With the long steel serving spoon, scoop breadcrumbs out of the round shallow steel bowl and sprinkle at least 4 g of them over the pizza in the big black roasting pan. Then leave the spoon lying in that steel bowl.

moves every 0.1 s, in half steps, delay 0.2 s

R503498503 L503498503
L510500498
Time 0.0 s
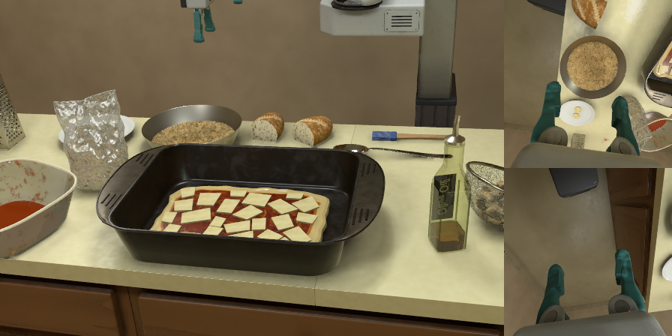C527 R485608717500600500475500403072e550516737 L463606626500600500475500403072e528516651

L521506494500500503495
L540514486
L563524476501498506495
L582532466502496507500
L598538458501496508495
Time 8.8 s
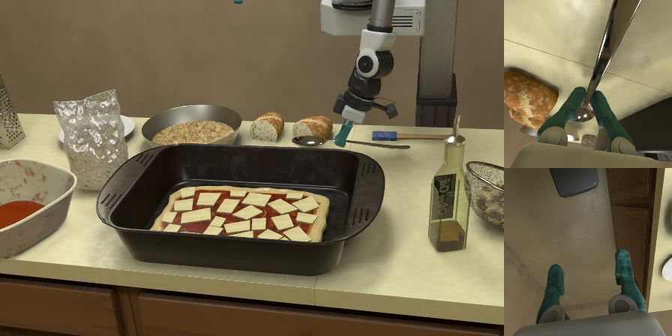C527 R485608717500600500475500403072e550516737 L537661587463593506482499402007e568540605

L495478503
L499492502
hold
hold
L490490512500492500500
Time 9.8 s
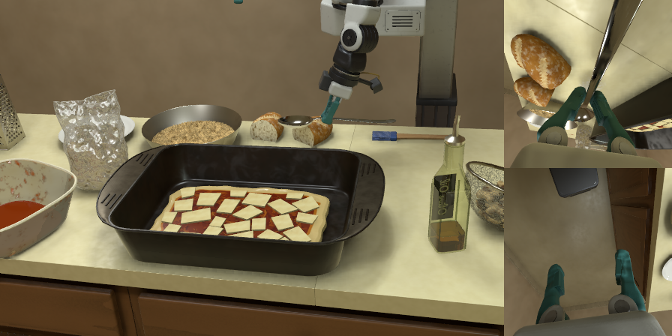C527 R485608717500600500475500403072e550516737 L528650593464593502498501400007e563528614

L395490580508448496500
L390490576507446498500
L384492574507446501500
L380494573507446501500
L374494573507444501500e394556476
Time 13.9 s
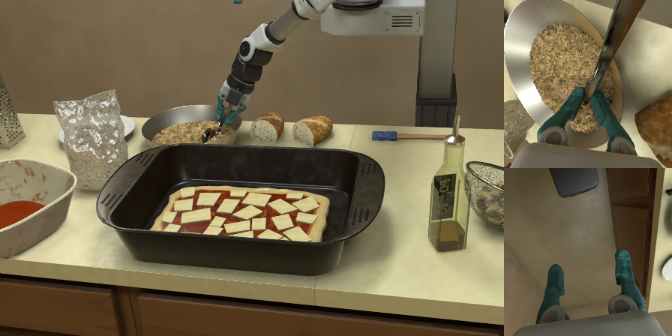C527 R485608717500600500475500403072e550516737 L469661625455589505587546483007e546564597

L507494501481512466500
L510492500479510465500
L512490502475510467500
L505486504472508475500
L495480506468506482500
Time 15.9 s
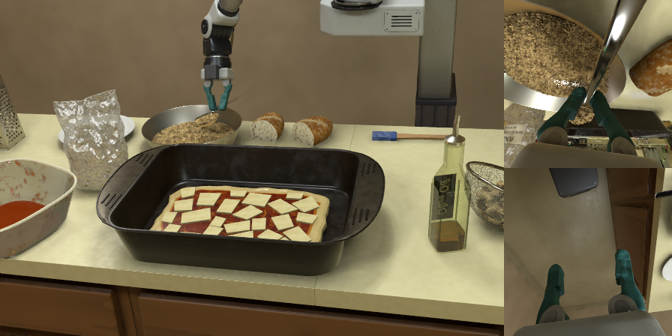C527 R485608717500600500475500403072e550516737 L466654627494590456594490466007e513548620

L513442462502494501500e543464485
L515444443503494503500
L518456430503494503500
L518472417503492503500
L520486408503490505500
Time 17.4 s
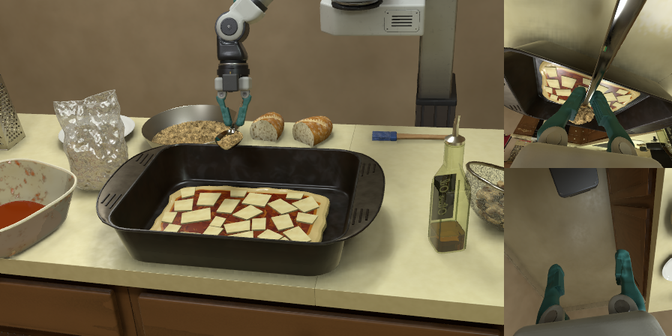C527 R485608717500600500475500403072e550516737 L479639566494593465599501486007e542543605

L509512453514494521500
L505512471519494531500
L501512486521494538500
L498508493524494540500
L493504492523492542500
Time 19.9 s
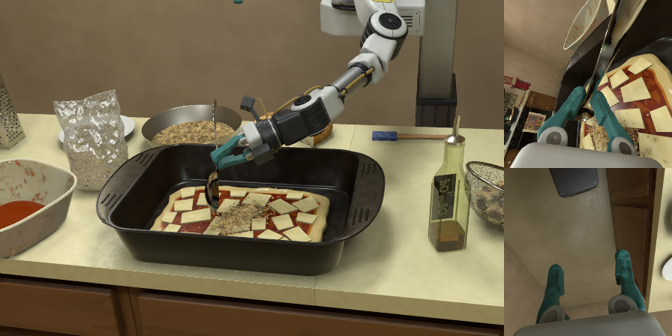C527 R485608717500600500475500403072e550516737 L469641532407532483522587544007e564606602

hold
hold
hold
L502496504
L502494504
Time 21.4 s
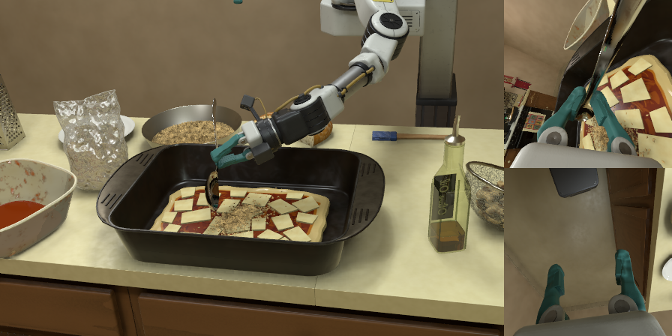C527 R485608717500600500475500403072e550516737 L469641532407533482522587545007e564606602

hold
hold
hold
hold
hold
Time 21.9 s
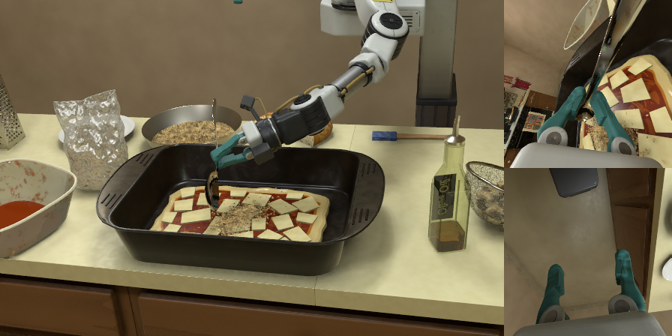C527 R485608717500600500475500403072e550516737 L469641532407533482522587545007e564606602

hold
hold
hold
hold
hold
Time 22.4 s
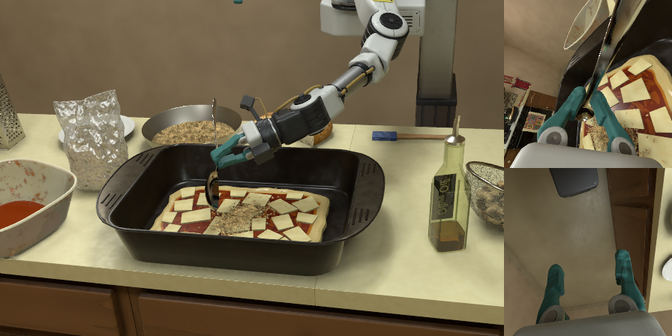C527 R485608717500600500475500403072e550516737 L469641532407533482522587545007e564606602

hold
hold
hold
hold
hold
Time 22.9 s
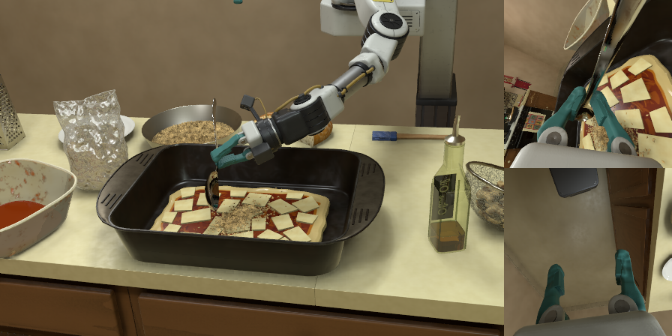C527 R485608717500600500475500403072e550516737 L469641532407533482522587545007e564606602

hold
hold
hold
hold
hold
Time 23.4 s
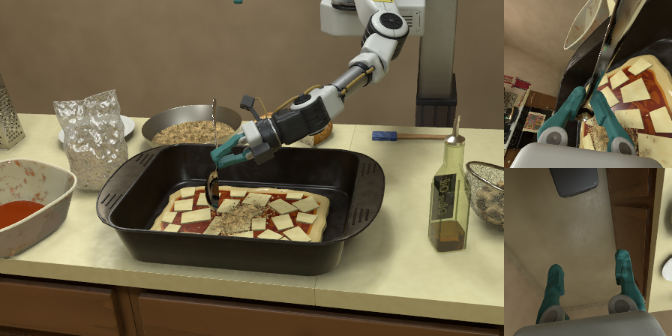C527 R485608717500600500475500403072e550516737 L469641532407533482522587545007e564606602

hold
hold
hold
hold
hold
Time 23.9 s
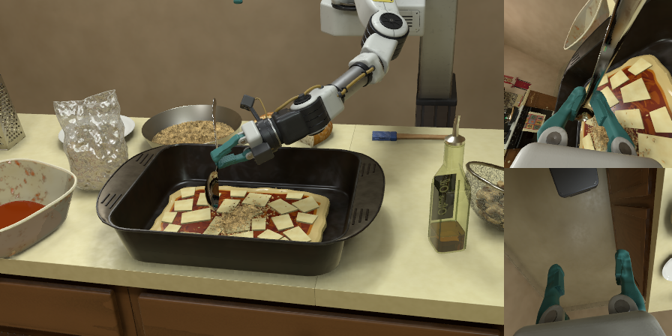C527 R485608717500600500475500403072e550516737 L469641532407533482522587545007e564606602

hold
hold
hold
hold
hold
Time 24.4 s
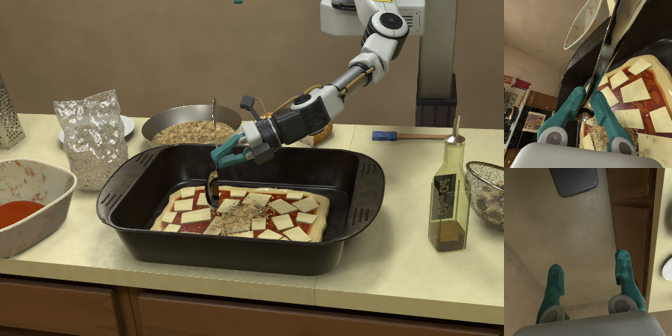C527 R485608717500600500475500403072e550516737 L469641532407533482522587545007e564606602

hold
hold
hold
hold
hold
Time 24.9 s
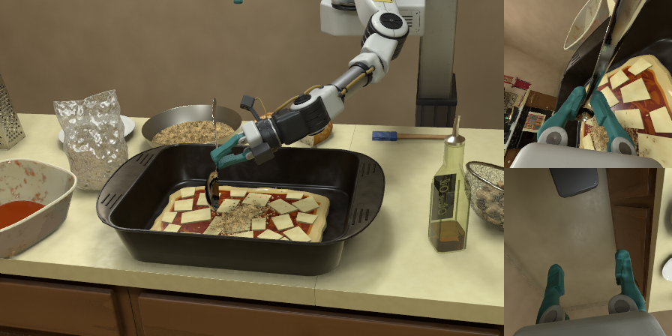C527 R485608717500600500475500403072e550516737 L469641532407533482522587545007e564606602

hold
hold
hold
hold
hold
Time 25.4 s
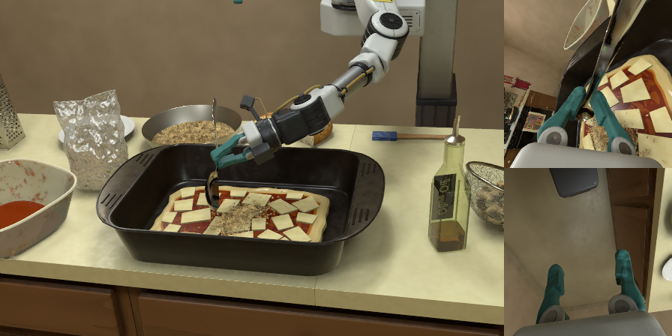C527 R485608717500600500475500403072e550516737 L469641532407533482522587545007e564606602

hold
hold
hold
hold
hold
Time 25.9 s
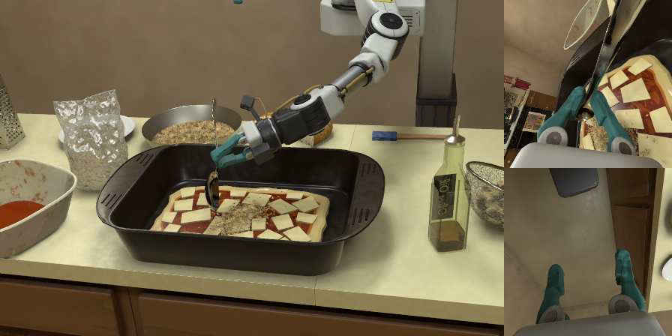C527 R485608717500600500475500403072e550516737 L469641532407533482522587545007e564606602

hold
hold
hold
hold
hold
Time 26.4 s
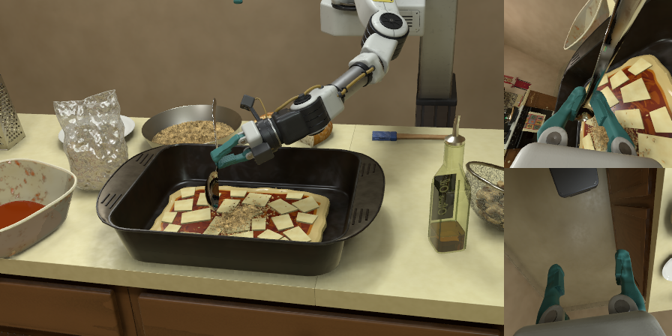C527 R485608717500600500475500403072e550516737 L469641532407533482522587545007e564606602

hold
hold
hold
hold
hold
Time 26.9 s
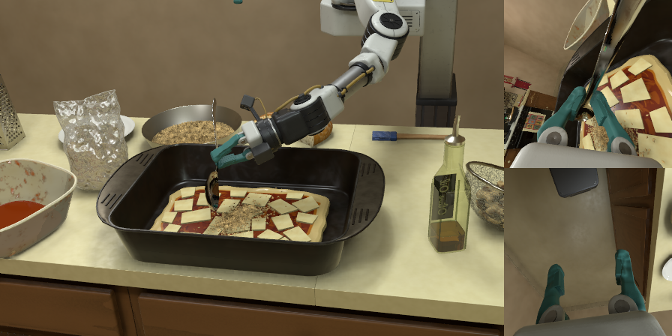C527 R485608717500600500475500403072e550516737 L469641532407533482522587545007e564606602

hold
hold
hold
hold
hold
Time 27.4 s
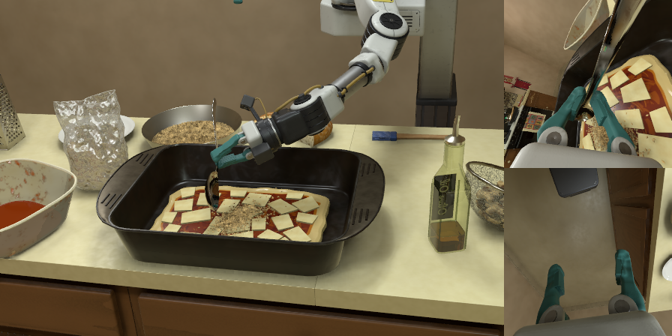C527 R485608717500600500475500403072e550516737 L469641532407533482522587545007e564606602

hold
hold
hold
hold
hold
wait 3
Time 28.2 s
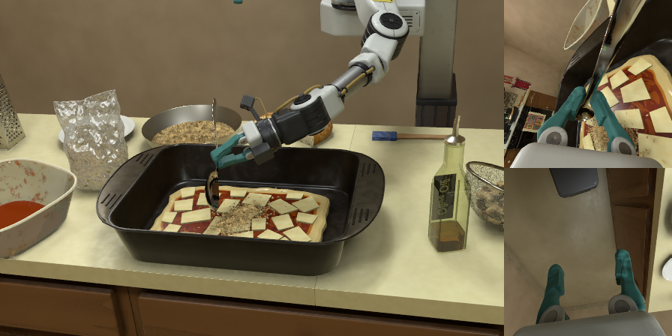C527 R485608717500600500475500403072e550516737 L469641532407533482522587545007e564606602

hold
hold
hold
hold
hold
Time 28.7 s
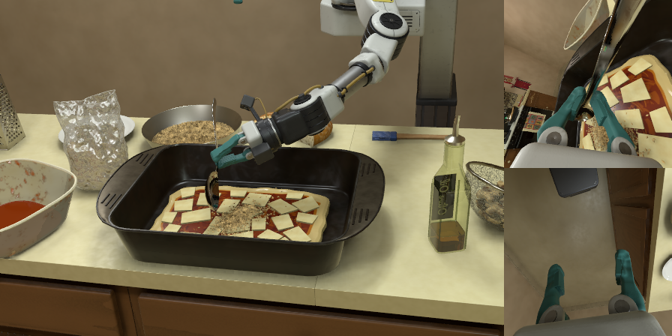C527 R485608717500600500475500403072e550516737 L469641532407533482522587545007e564606602

hold
hold
hold
hold
hold
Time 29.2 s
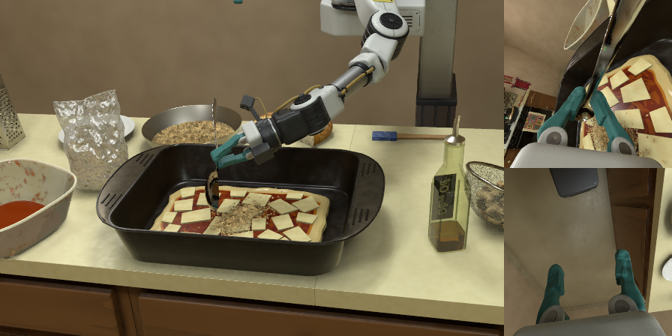C527 R485608717500600500475500403072e550516737 L469641532407533482522587545007e564606602

hold
hold
hold
hold
hold
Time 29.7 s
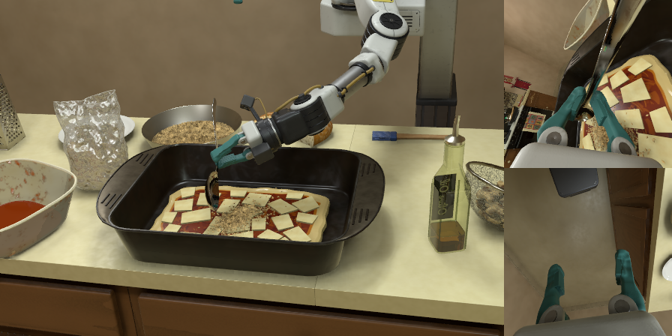C527 R485608717500600500475500403072e550516737 L469641532407533482522587545007e564606602

hold
hold
hold
hold
hold
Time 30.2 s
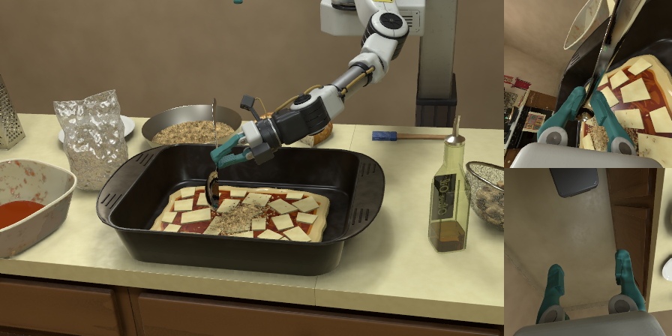C527 R485608717500600500475500403072e550516737 L469641532407533482522587545007e564606602

hold
hold
hold
hold
hold
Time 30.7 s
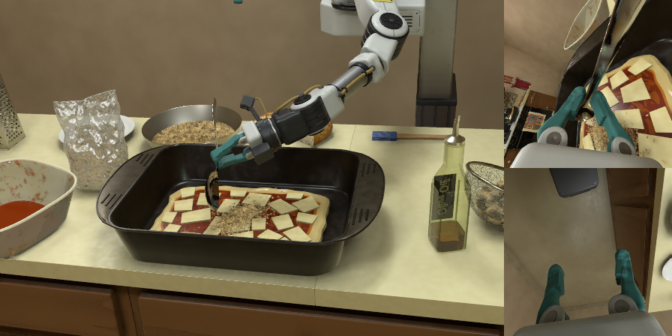C527 R485608717500600500475500403072e550516737 L469641532407533482522587545007e564606602

hold
hold
hold
hold
L497488516498502496500
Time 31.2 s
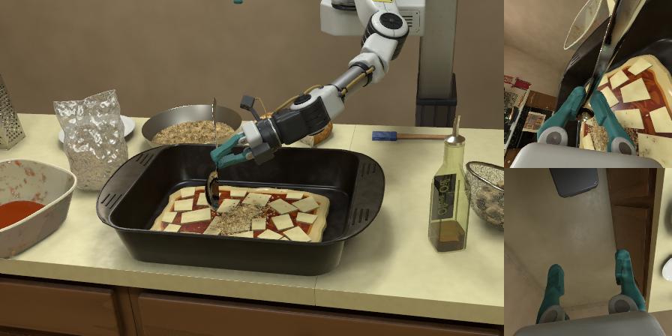C527 R485608717500600500475500403072e550516737 L469641532407533482522587545007e564606602

L495474532498506490500
L491458559495512481500
L486452584493516471500
L481460603490520464500
L480474615490522458500
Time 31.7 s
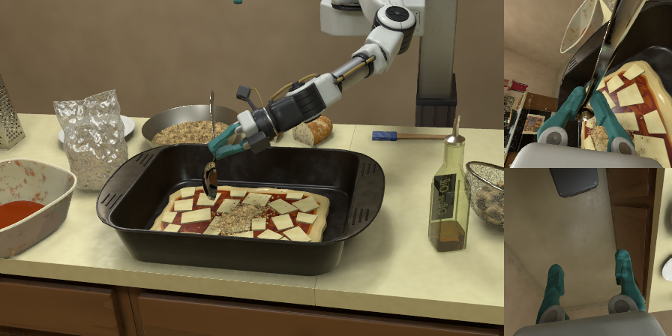C527 R485608717500600500475500403072e550516737 L467636539409539485530586542007e570601600

L476490625490522456500
L477500628489522453500
L476504625489522453500
L478502623489520453500
L476502625488520452500
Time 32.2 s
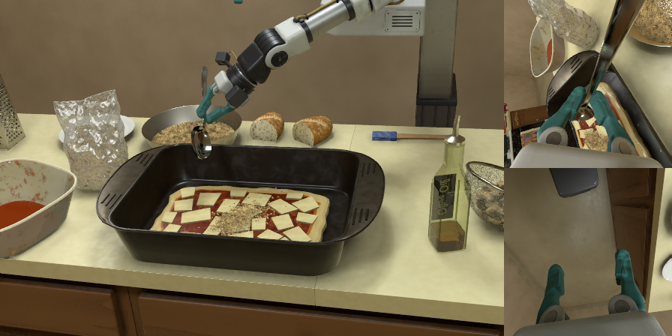C527 R485608717500600500475500403072e550516737 L462632568427568495565571526007e568567596

L476502625488520452500e392426541
L478502623488518452500
L479502622488518454500
L480512610490516458500
L483528597492512462500
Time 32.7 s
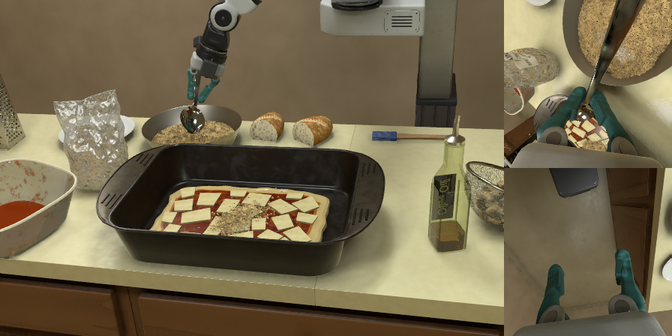C527 R485608717500600500475500403072e550516737 L456634599462592496592538506007e542544604

L488548578493510471500
L491562559495508478500
L494568546495506483500
L495566537496504486500
L498556524496504492500
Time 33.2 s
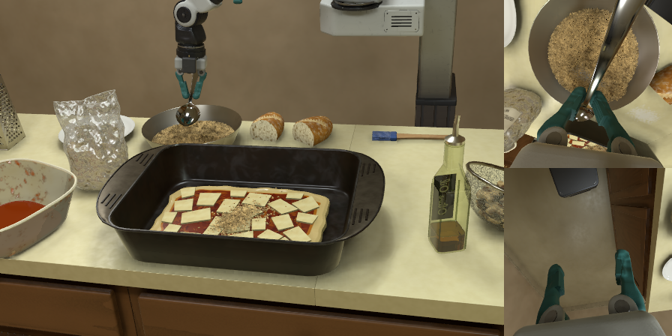C527 R485608717500600500475500403072e550516737 L451644622491599492600508494007e520549613

L500544513498502496500
L502536501
L503530500
L503520497
L503512500
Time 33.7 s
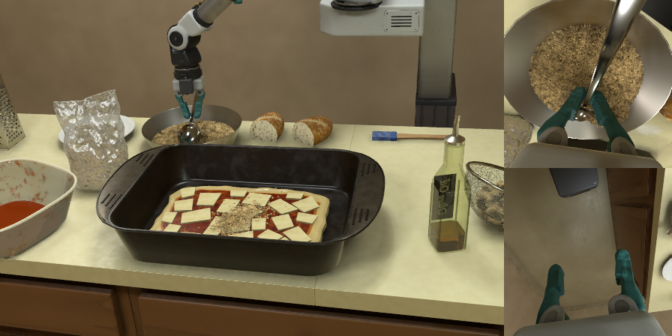C527 R485608717500600500475500403072e550516737 L450659627499599490600500492007e511559616

hold
hold
hold
hold
hold
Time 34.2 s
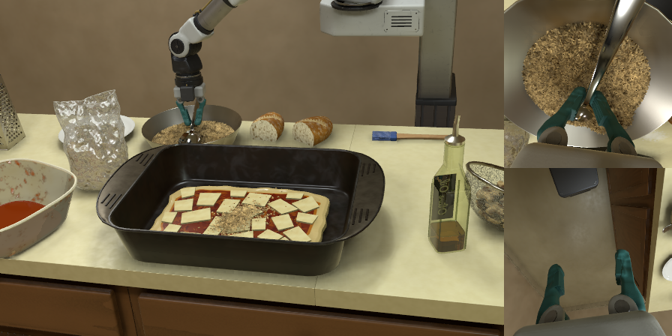C527 R485608717500600500475500403072e550516737 L450662627499599489600500492007e511562617

L503498500
hold
L503498500
hold
hold
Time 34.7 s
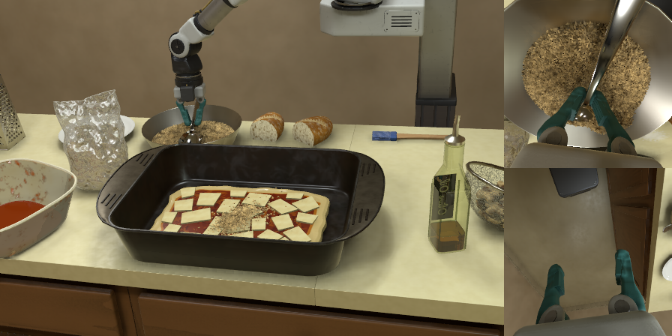C527 R485608717500600500475500403072e550516737 L450662627499599490600500492007e511562616

hold
hold
hold
hold
hold
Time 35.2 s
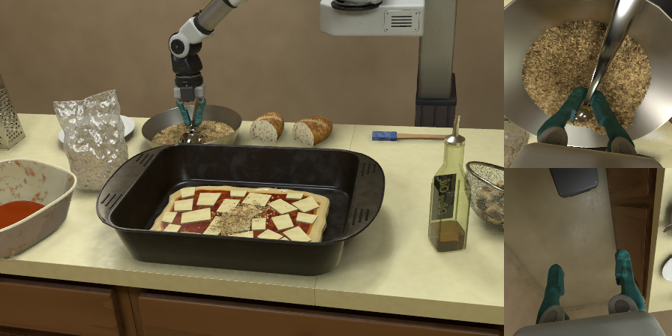C527 R485608717500600500475500403072e550516737 L450662627499599490600500492007e511562616

L502498501500500500525
hold
hold
hold
hold
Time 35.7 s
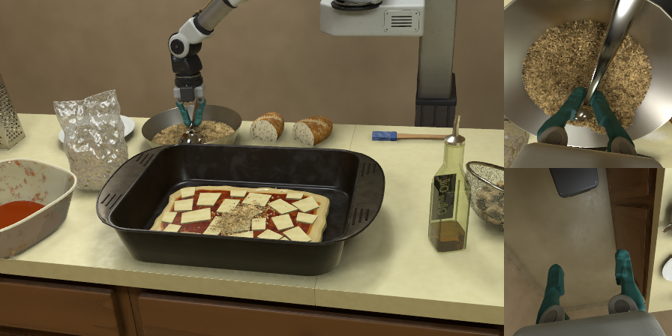C527 R485608717500600500475500403072e550516737 L450662626499599490600500492007e511562616

hold
hold
L503492503
L503482503
L505466504
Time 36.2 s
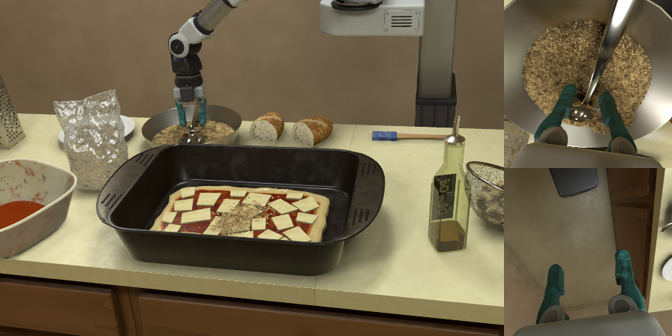C527 R485608717500600500475500403072e550516737 L450662627499599490600500492032e511562616

L506450505500500500515
L513436506
L524426509500500500533
L534420512
L540418514501500498513
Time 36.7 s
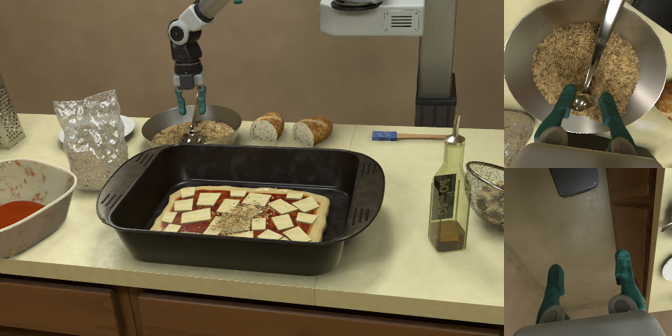C527 R485608717500600500475500403072e550516737 L451653627499599490600501492037e514555616

L536432513
L527452509
L516472505
L507488503
hold
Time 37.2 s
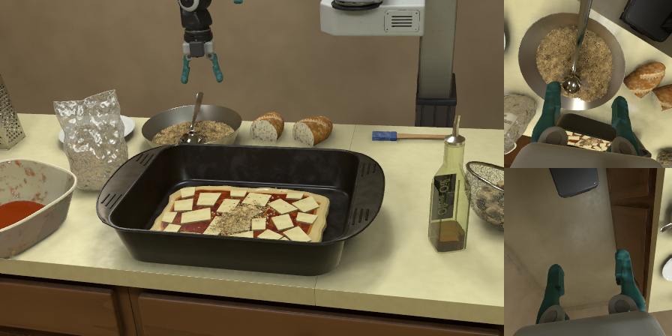C527 R485608717500600500475500403072e550516737 L459635630498599490600501492072e523541616

hold
hold
hold
hold
hold
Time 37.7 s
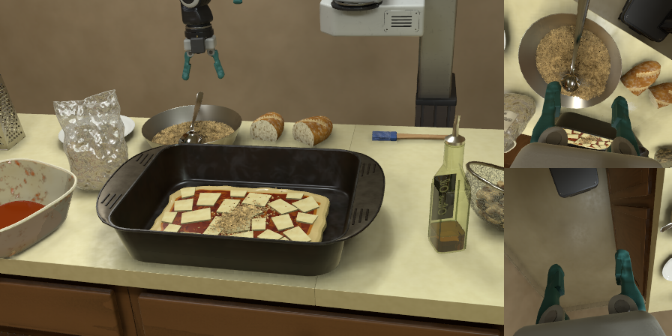C527 R485608717500600500475500403072e550516737 L459634630499600490600500492072e524540616

hold
hold
hold
hold
hold
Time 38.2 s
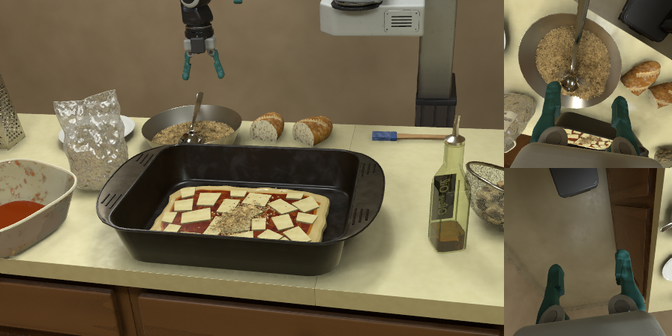C527 R485608717500600500475500403072e550516737 L459634630499600490600500492072e524540616

hold
hold
hold
hold
hold
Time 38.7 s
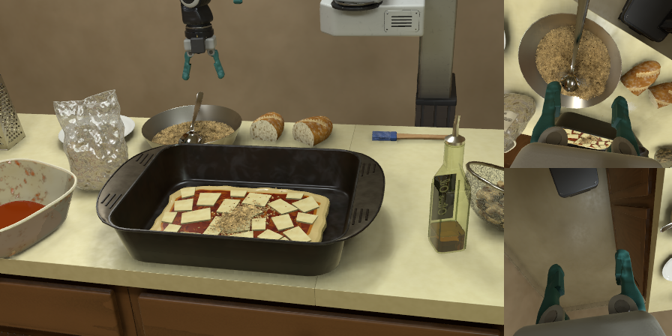C527 R485608717500600500475500403072e550516737 L459634630499600490600500492072e524540616

hold
hold
hold
hold
hold
